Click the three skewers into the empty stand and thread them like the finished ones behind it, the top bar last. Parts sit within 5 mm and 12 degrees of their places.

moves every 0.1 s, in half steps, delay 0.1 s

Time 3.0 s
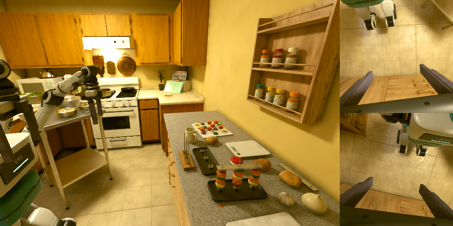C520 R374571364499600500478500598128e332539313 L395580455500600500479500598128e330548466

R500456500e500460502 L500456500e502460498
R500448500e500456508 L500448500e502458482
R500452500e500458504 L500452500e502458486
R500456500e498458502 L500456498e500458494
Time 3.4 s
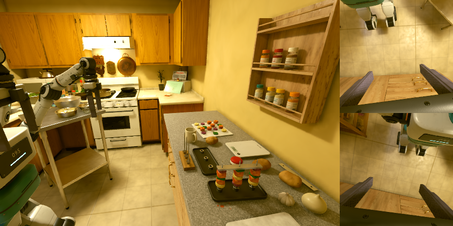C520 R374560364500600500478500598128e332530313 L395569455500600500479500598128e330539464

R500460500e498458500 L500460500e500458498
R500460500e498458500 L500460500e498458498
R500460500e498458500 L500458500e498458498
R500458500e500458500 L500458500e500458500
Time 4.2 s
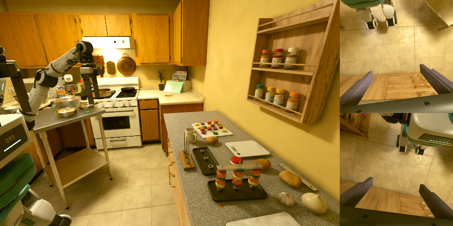C520 R374542364499600499478500598128e332511313 L395551455500600500479500598128e330521464

R500460500e500460500 L500458500e500458500
R500460500e502460498 L500460500e500460502
R500462500e502460498 L500462500e500460506
R500468500e500460496 L500468500e500462514
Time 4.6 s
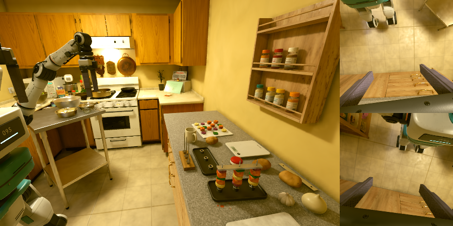C520 R374533364499600499478500598128e332502313 L395542455500600500479500598128e330512465

R500476500e498466494 L500476500e496466514
R500488500e498482496 L500488500e496480506
hold
hold
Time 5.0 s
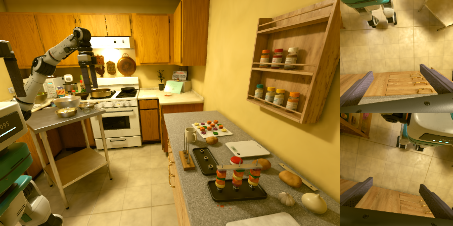C520 R374530364500600499478500598128e332498312 L395539455500600500478500598128e330507467

hold
hold
B501500501
B505500503
B511500507
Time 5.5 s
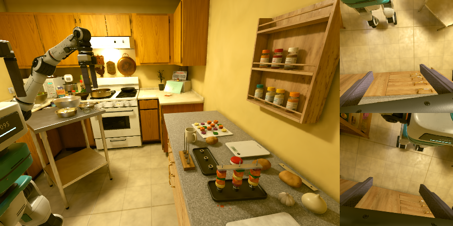C520 R374530364500600500478500597128e333498313 L395538456500600500478500598128e330507467

B518500512
L504502502 B525500517
B532501521
B538501524
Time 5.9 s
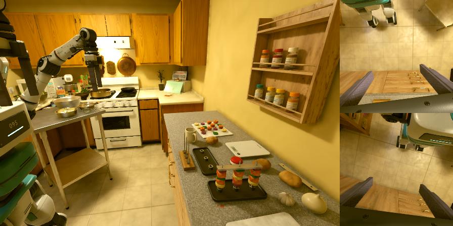C520 R386530371500600500473500596128e347498318 L402538464501600500473500596128e337507472

B543501528
R502500502 B548501532
L500500502 B553502536
B558502538
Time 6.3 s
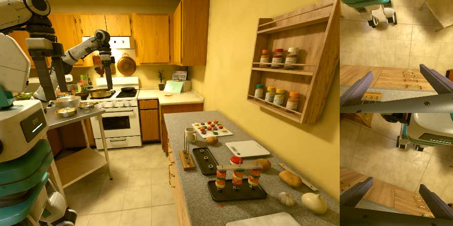C520 R408530386500600500464500593128e375498330 L415538480501600500464500593128e349507482

B562502541
B564503543
B567503544
B569503545
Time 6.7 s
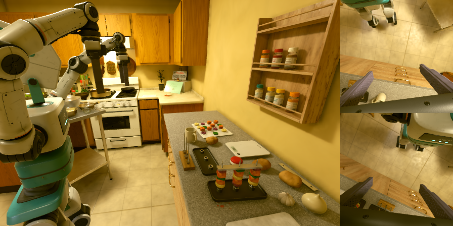C520 R435530411500600499452500588128e410498350 L430539505500600500452500588128e364507498

B570503547
B570503547
B570503547
B570503546
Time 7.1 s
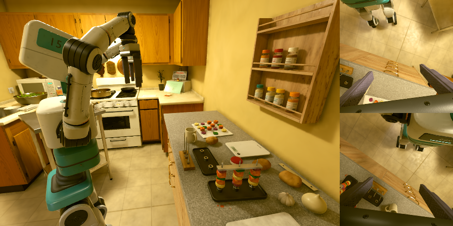C520 R461530441500600499439500580128e445498378 L442539534500600500440500580128e378507517

B568503545
R500500502 B566503544
B563503542
B559502539
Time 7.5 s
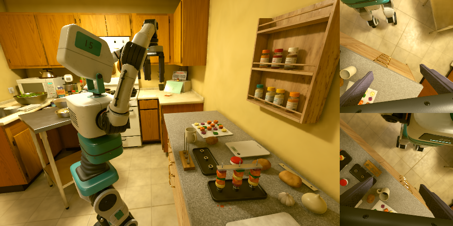C520 R479530470500600499430500572128e467498401 L449539559500600500431500572128e387507532

B555502537
B551501534
B546501530
B541501527
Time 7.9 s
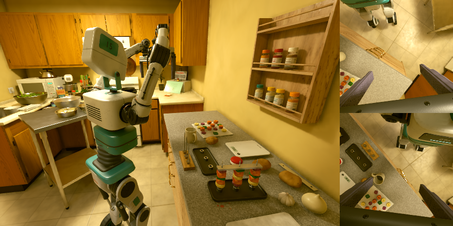C520 R494530500500600499422500563128e493498434 L453539585500600500422500563128e395507553

B535501523
B528500519
R500498496 B521500514
L500498496 B515500510
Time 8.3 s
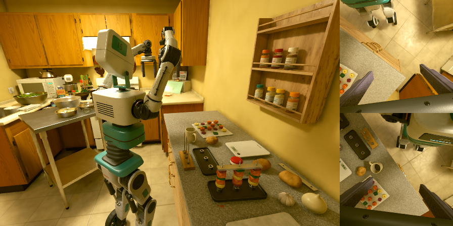C520 R500530516500600499418501558128e503498450 L454539598500600500419500558128e398507563

R498500496 B508500505
R498500498 B502500500
B500500494
B500500488
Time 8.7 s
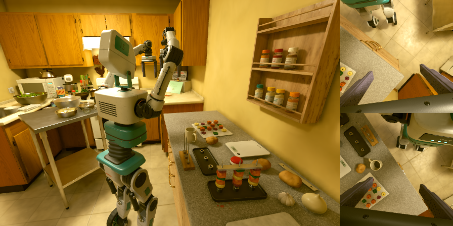C520 R500530517500600499418500558128e504498451 L455539600500600500419500558128e399507564

B500500481
B500500474
L502500498 B500500467
R500500498 B500500461
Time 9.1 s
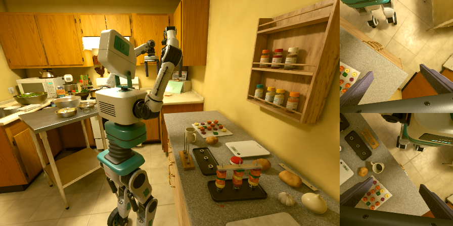C520 R503530511500600499423500564128e502498445 L464539596500600500423500564128e406507565

B500500455
B500500449
B500500444
R500500498 B500500439
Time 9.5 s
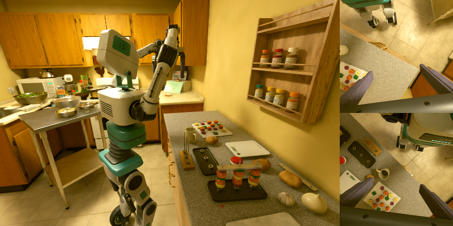C520 R507530497500600499434500575128e495498432 L482539587500600500434500575128e419507566

L502500500 B500500435
B500500431
B500500427
B500500424
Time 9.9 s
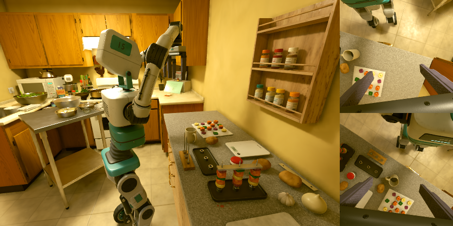C520 R509530477500600499451500587128e484498416 L504539571500600500452500588128e438507563

B500500422
B500500420
B500500419
R500500498 B500500418
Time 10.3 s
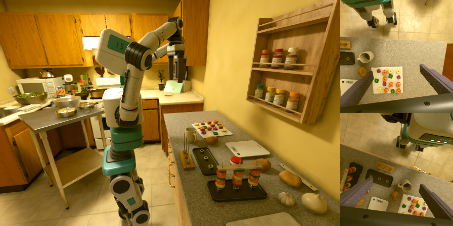C520 R505530454499600500474500597128e466498401 L524539546500600500475500597128e458507555

B500500418
B500500418
B500500419
B500500421
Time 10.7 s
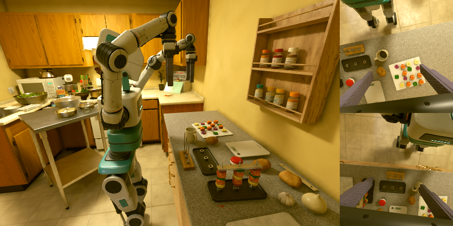C520 R496530432499600500499500600128e445498390 L537539517500600500500500600128e476507541

B500500423
B500500426
B500500429
B500500433
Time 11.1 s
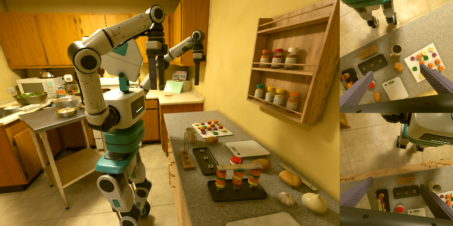C520 R483530414499600500523500597128e424498386 L543539488500600500523500597128e489507526

B500500437
B500500441
B500500446
R500500502 B500500452
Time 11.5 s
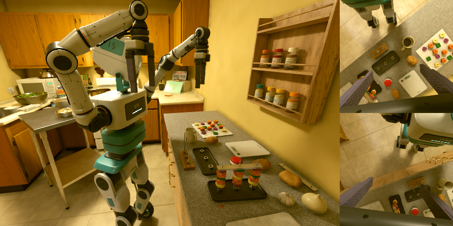C520 R470530403499600500540500592128e406498386 L542539464500600500541500591128e496507511

R502500502 B500500458
L500500502 B500500464
B500500471
B500500477
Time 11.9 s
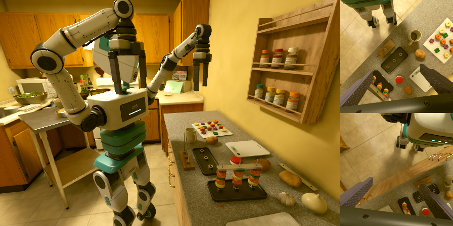C520 R461530397499600500550500586128e396498388 L540539450500600500551500586128e500507502

B500500484
L500500502 B500500490
R502500502
hold
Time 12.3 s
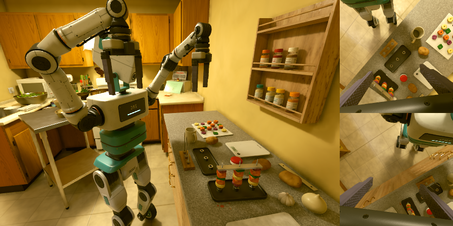C520 R459530396499600500553500585128e393498389 L538539446500600500554500584128e500507500

hold
hold
L500500500
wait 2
L494524504498502496460e506490544
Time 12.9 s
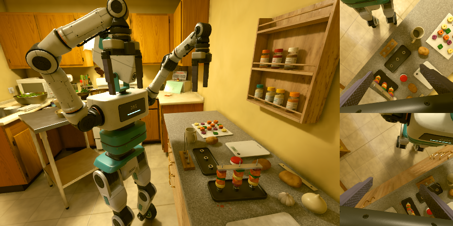C520 R459530396499600500553500585128e393498389 L539539446500600500554500584128e500507500

L484548508494506492460e515486584
L476562512492510490460e523496598
L474570514490510488500e529508596
L470580514490512486500e533522590
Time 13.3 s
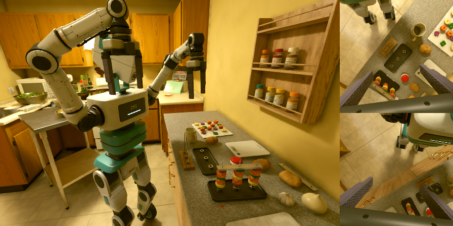C520 R459530396499600500553500585128e393498389 L534552448508599494558500581107e505506520

L468584514490512486460e529526580
L468586514490512488460e517522570
L466588514488512488460e510520562
L466588514488514488478e520534556
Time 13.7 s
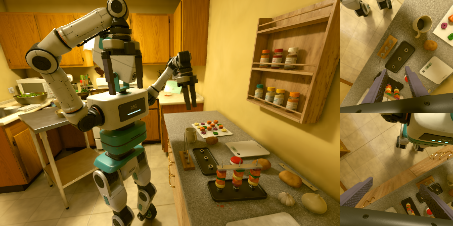C520 R459530396499600500553500585128e393498389 L528568450517597486565500576038e509510533

L466586516490514488500e526540548
L468586514488512490500e518532542
L468586514488512490500
L470574514490510490500
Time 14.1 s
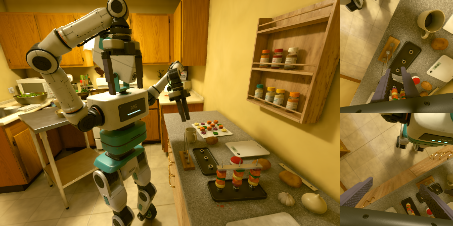C520 R459530396499600500553500585128e393498389 L520590454525593473573500569026e513518546

L476558510492508492500
L486534506496506496500
hold
L500502500
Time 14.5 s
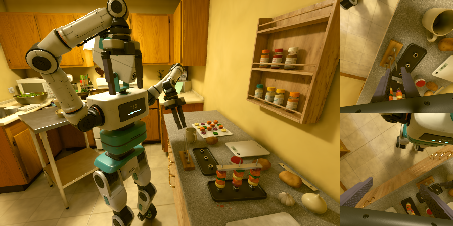C520 R459530396499600500553500585128e393498389 L517598455528591468575500566026e514521548

hold
hold
L502516498
L506540492e510502484
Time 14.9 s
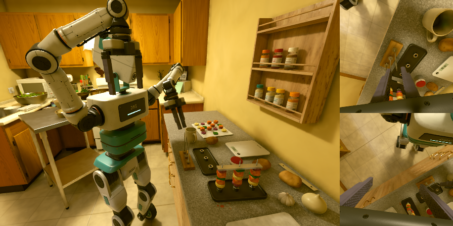C520 R459530396499600500553500585128e393498389 L517599455528591469575500566026e515521547

L512562486e516506470
L516576484e526514462
L514584486e540538462
L510586488e548556466
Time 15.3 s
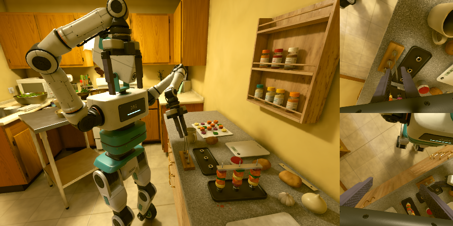C520 R459530396499600500553500585128e393498389 L520616452528591469575500566026e521525539

L506580492498500500500e544564474
L504568496e532552480
L500550500
L498534500
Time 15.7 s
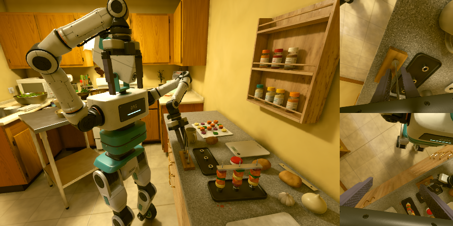C520 R459530396499600500553500585128e393498389 L521631451528591468575500566026e528536534

L498518500
hold
hold
L500500500500500500474
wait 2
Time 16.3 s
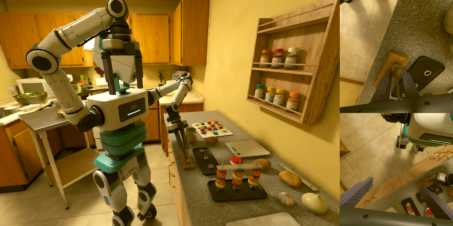C520 R459530396499600500553500585128e393498389 L521633451528591468575500566026e529538533

hold
hold
hold
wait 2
L502468500
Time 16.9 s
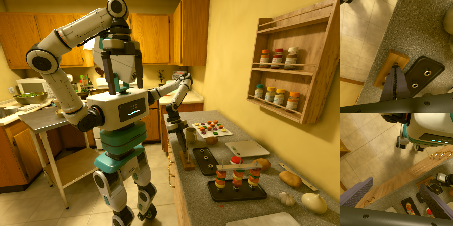C520 R459530396499600500553500585128e393498389 L521633451528591468575500566004e529538533

L502434500
L506410494
L516402486
L536420464e482468494
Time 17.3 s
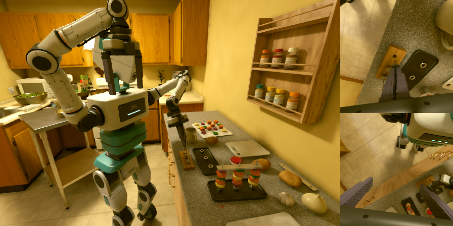C520 R459530396499600500553500585128e393498389 L522618450528591468575500566004e524531539

L556450442500498500500
L571476431
L577494425
L579500425
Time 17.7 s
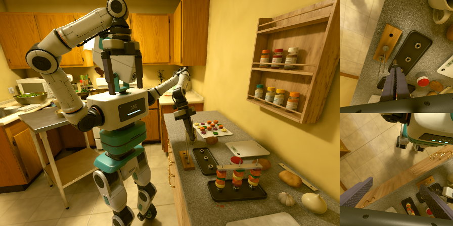C520 R459530396499600500553500585128e393498389 L535608437527591469575500566004e526530528

L577506427e511516432
L568530435
L554556446498498498500
L534568468
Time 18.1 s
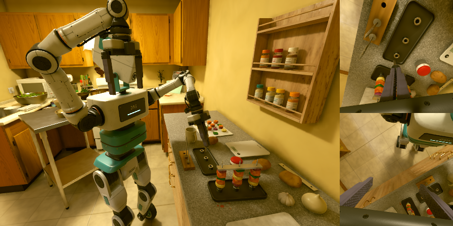C520 R459530396499600500553500585128e393498389 L550613422527591469575500567004e529536514

L514564488
L504540498
hold
hold
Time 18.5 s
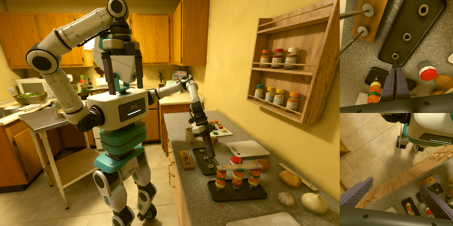C520 R459530396499600500553500585128e393498389 L553623419528591468574500567004e530540512

hold
L502518502
L502532504
L500532504
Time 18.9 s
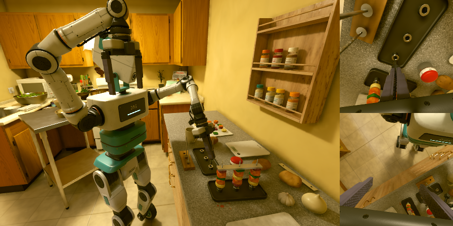C520 R459530396499600500553500585128e393498389 L554627419528591469574500567004e531542511

L500522500
hold
L500502500
hold
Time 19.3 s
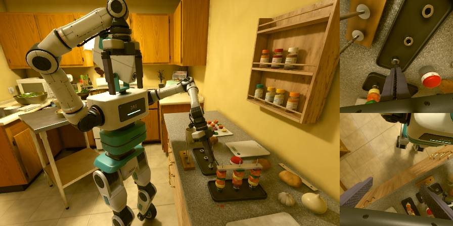C520 R459530396499600500553500585128e393498389 L554630419528591469574500567004e531543511

hold
L500510500e498498494
L500522500
L500524500
L500522500
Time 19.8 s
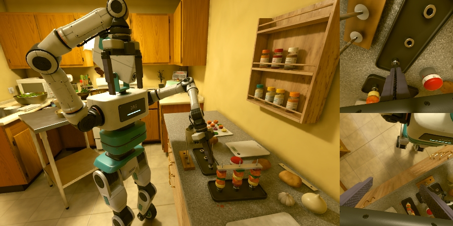C520 R459530396499600500553500585128e393498389 L554633419528591469574500567004e531543510

L500528502
L500536502
L500538502
hold
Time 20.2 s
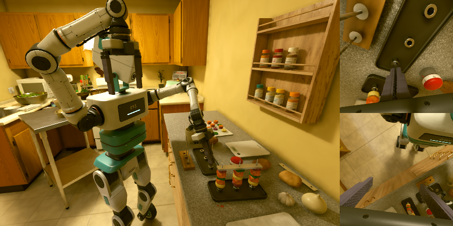C520 R458530397500600500553500585128e393498389 L554633419530590468574500567004e531544510

hold
L500528502
L500518502
L500508502
L498500502
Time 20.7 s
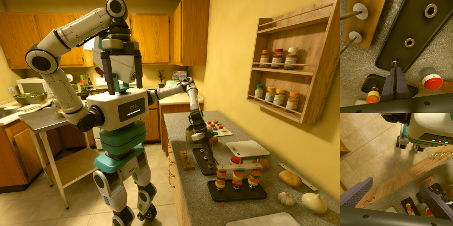C520 R459530396499600500553500585128e393498389 L554633419529590467574500567004e531544510

L498498502
hold
hold
L500498502502500502522
hold
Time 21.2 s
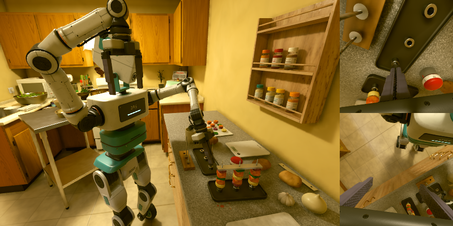C520 R459530396499600500553500585128e393498389 L554633419529590468574500567004e531544510

hold
hold
L498500500
hold
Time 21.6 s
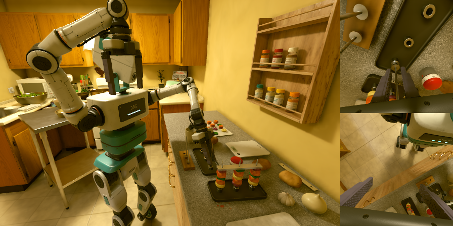C520 R459530396499600500553500585128e393498389 L554632419528590468574500567026e531543510

hold
hold
L500468500
L500434500
L500408500
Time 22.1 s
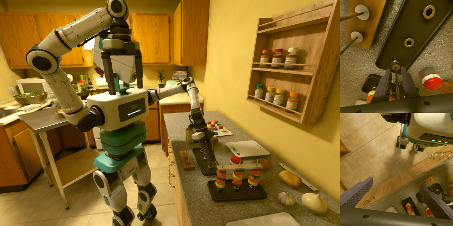C520 R459530396499600500553500585128e393498389 L554627419528591468574500567026e530541512

L500396500e484456512
L500392500e480454510
L492398506
L462426526
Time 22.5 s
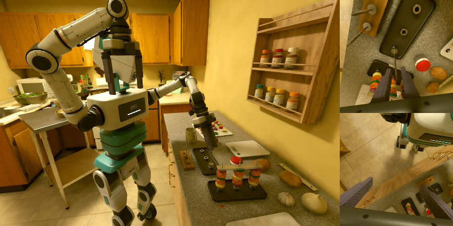C520 R459530396499600500553500585128e393498389 L553605419528591468574500567026e526531515

L432458547
L414482557
L410494559502498500500e480470550
L410502561e478472546
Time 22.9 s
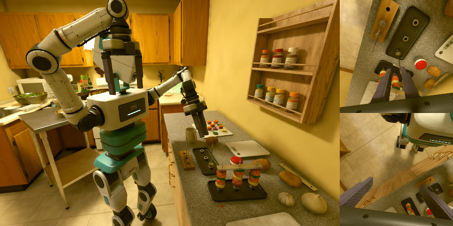C520 R459530396499600500553500585128e393498389 L538596430529590468574500567026e523525527

L412506559e482480544
L426512549e486486532
L446516538
L470514520
